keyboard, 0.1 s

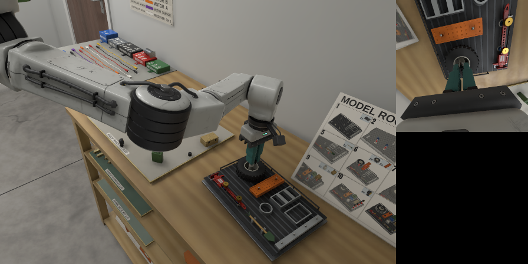R 184 563 623, 0 100 0, -84 0 -55, 11. Base. Camera 649, 2 60 80, 100 -3 0

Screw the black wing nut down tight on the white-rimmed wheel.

> f1 x5
